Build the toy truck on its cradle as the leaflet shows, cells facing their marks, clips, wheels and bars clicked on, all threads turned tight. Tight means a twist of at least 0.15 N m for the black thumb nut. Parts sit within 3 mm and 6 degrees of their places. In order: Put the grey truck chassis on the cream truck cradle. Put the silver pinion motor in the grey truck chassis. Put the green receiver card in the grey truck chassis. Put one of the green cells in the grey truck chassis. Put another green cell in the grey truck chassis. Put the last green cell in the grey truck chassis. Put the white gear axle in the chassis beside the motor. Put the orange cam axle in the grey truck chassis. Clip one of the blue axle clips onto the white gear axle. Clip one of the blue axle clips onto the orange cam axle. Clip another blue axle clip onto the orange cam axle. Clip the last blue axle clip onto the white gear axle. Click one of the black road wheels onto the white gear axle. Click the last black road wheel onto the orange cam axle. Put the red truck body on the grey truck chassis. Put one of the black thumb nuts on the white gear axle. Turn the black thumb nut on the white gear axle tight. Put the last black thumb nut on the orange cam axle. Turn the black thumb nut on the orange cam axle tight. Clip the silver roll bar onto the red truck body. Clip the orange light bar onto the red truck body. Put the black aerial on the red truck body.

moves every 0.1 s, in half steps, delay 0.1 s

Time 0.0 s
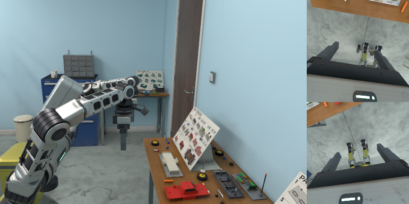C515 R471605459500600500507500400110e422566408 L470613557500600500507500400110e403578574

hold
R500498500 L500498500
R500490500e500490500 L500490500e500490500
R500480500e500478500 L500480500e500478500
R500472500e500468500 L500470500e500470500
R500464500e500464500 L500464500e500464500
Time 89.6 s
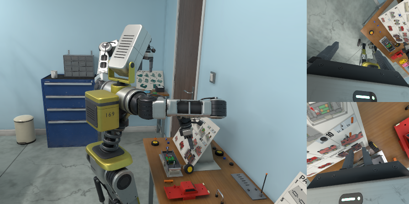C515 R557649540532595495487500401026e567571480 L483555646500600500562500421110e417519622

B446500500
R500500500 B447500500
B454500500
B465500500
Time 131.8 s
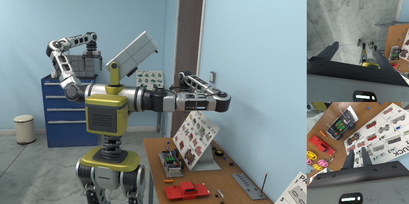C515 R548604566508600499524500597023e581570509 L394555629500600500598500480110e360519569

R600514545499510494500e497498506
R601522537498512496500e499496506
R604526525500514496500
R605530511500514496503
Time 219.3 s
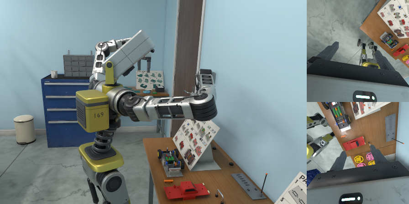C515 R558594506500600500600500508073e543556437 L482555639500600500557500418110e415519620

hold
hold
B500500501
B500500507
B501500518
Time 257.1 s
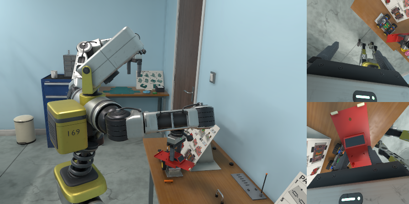C515 R529648509500600499437499423055e544567441 L468555590500600500558500419110e402519570

R450496595502558500500e466500595
R450500593502558500500e460506591
R452502587500556498500
R461508573500548498500
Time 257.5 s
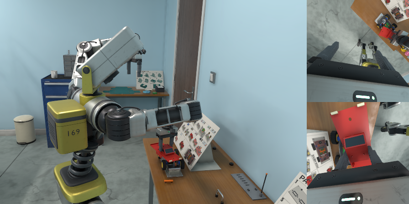C515 R518648530499600499410499457055e537569462 L468555590500600500558500419110e402519570

R471514555502540500500
R483516532502528500500
R494516514502516500500
R500510504
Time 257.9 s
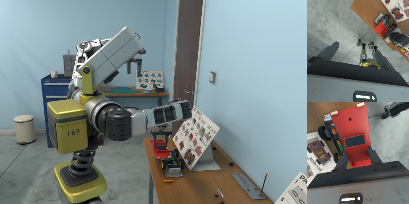C515 R512651541500600500401500483055e529572474 L468555590500600500558500419110e402519570

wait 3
R500500500
hold
hold
R514500502
R532502505498500500500
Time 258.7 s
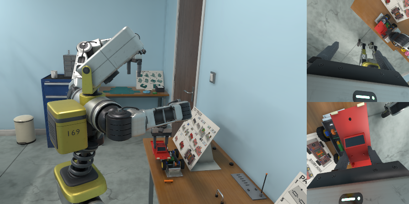C515 R513652541499600500401500484055e529573474 L468555590500600500558500419110e402519570

R552506505
R562508507500500498500
R556512507
R540518505
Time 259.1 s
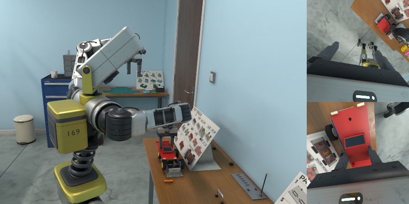C515 R523653542500600499401500484055e529575474 L468555590500600500558500419110e402519570

R522522502498500498500
R508520502
R502514500
hold
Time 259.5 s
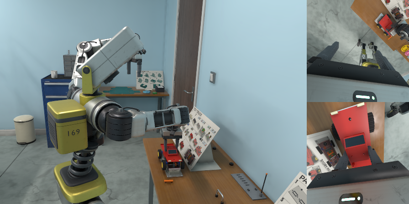C515 R528657543501600499401500485055e527579476 L469555590500600500558500419110e402519570

hold
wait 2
R500500502
R500502502502500502500
R498506502
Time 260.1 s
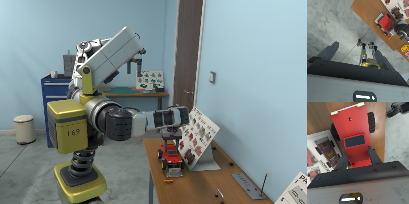C515 R529658543501600499401501485055e527579476 L468555590500600500558500419110e402519570

R500508502
R500508500
R498506500
R500506500
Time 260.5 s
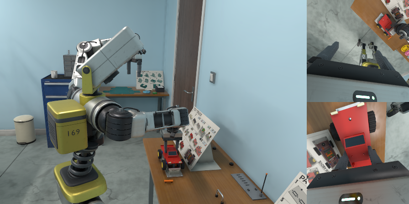C515 R529659543500600499401500484055e527581476 L468555590500600500558500419110e402519570

R500508500
R500508500
R500506500
R500504500
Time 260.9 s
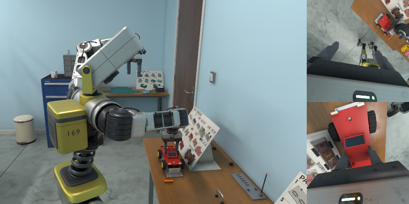C515 R529661543500600499401500484055e527582476 L468555590500600500558500419110e402519570

hold
hold
R500500500500500500511
hold
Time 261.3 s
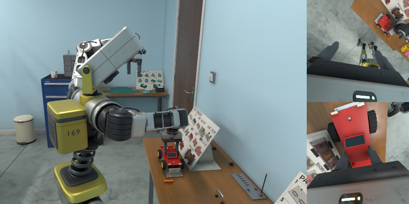C515 R529662543500600499401500484055e527582476 L468555590500600500558500419110e402519570

hold
hold
R500498500
R500486500
R500470500
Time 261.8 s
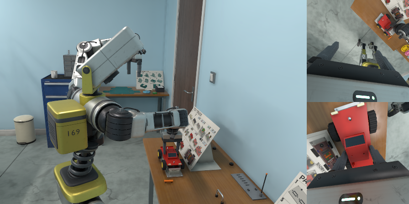C515 R529661543500600499401500484066e527582476 L468555590500600500558500419110e402519570

R500450500
R500436500
R502444498
R500464500
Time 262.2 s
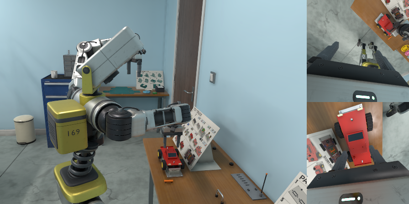C515 R529650544500600500401500485066e529576475 L468555590500600500558500419110e402519570

R498492500
R500510500
R500512500
hold
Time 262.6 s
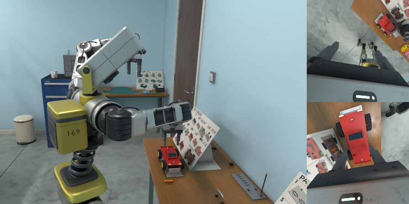C515 R529648543500600499401500485066e529574474 L468555590500600500558500419110e402519570

hold
hold
B501500503
B505500512
B511500526
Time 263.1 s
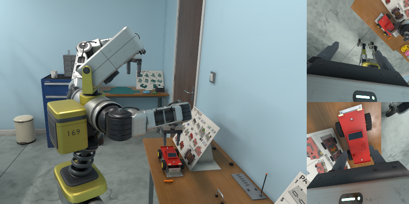C515 R528648544500600500401500484066e529574475 L468555590500600500559500419110e401519570

B517501539
R500502504 L500502504 B522501550
R500500504500498500500 B526501558
R498500502 L498500502 B529502566
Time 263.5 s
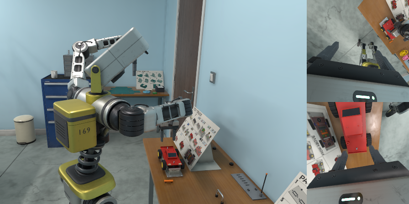C515 R523649562500600500404500471066e533574490 L457555599500600500569500427110e395519570

L498500500 B531502571
B532502573
B531502572
B530502569
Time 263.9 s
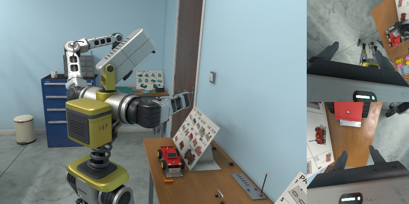C515 R510649590500600499413500450066e535574521 L437555612500600500583500444110e383519570

B528502564
B524502556
B520501547
B515500535
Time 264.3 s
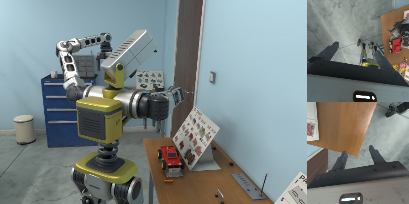C515 R494649611500600499424500435066e531574549 L418555619500600500592500461110e373519567

R501500498 L503498499 B510500522
R504500498 B504500510
L503500500
hold
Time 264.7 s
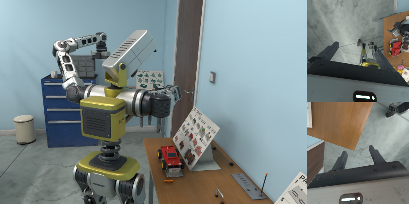C515 R488649617500600499428500430066e528574560 L412555620500600500594500466110e369519565

hold
R502500501500502500500
hold
R500500500
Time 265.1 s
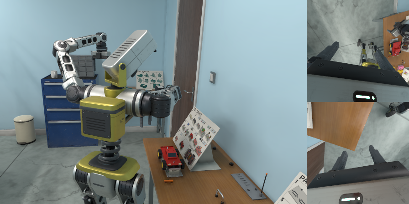C515 R489649616500600500428500431066e528574559 L413555620500600500594500466110e369519565

hold
hold
R504486501500502500500
R513468502500508500500
R527442500499516502500
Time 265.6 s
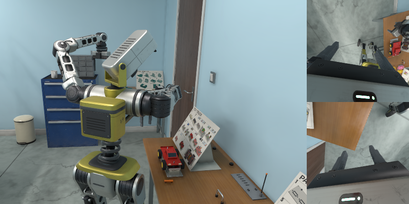C515 R489647616500600500427500431066e529574559 L413555620500600500594500466110e369519565

R540422496499522502497
R550416489500530503500
R561420480500536503500
R571428470499542504500
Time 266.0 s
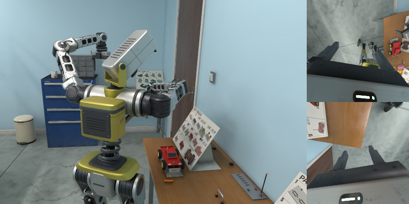C515 R499630615499600500415499448063e537565556 L413555620500600500594500466110e369519565

R578440460501546506497
R582454451502548504500
R585464448502550504500
R585470443502550504500
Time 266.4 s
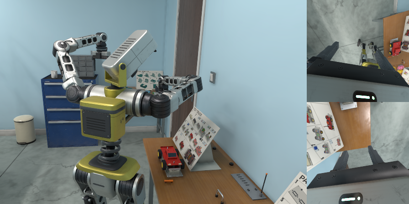C515 R516617606495600503402496481060e554557544 L413555620500600500594500466110e369519565

R587474442503552502497e564482418
R588476443503552502500e558486413
R588476443502552504500e550494413
R589478441502554504500e543500413
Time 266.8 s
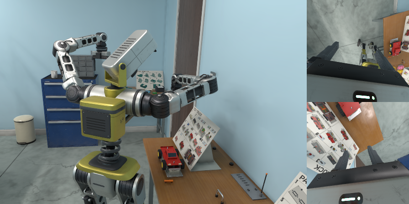C515 R536611593495599509402493521057e569553526 L413555620500600500594500466110e369519565

R591480442502554501496e536502413
R591484442500554503500
R590484444500556503500
R593486443500556503500
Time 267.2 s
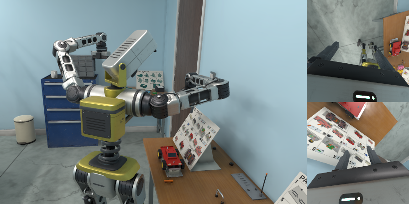C515 R554607582496599512417490555053e578554506 L413555620500600500594500466110e369519565

R593488443499556504496
R591494445501558506500
R591496445501558506500
R593498443501558506500
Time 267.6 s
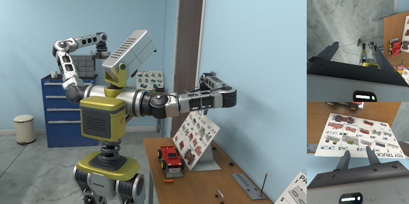C515 R574605569498599514449487585049e581559490 L413555620500600500594500466110e369519565

R593502446502560504496
R592516448502562504500
R588534453503562502500
R574552462503556502500
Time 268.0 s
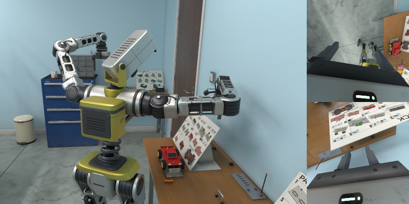C515 R595606557501599516494484599045e581565478 L413555620500600500594500466110e369519565

R559564473503548500497
R544572483503542500500
R535576489503538500500
R530580492503534500500
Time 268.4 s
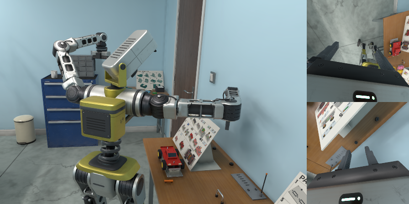C515 R610622550507598517535482592042e581569473 L413555620500600500594500466110e369519565

R526582494501532498500
R520580500501530498500e501500513
R516578502504528498497e502500518
R516578502502528497500
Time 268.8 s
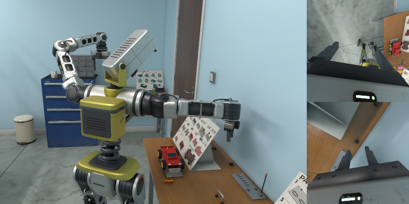C515 R615640550511598516556480580042e581571475 L413555620500600500594500466110e369519565

R514578501501528498500
R513572502501524498500
R512564501501522498500
R509552501501518498500
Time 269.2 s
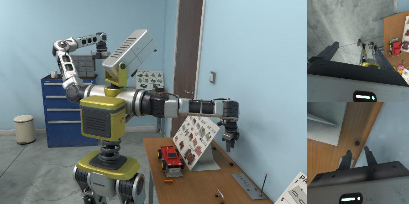C515 R618657550516598515571479567039e582572482 L413555620500600500594500466110e369519565

R509542501501514498500
R507532500501512498500
R504522501501508498500
hold
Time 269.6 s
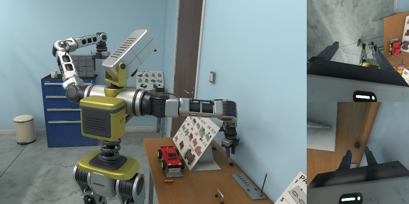C515 R620666550518597513578477559039e582574487 L413555620500600500594500466110e369519565

R500502500
hold
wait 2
R504510501
R507520500
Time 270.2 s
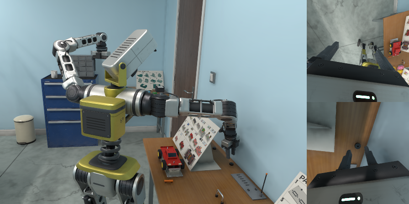C515 R620666550518597514578477558039e582575488 L413555620500600500594500466110e369519565

R510532500
R513538499499502502500
R509538501
R506532502
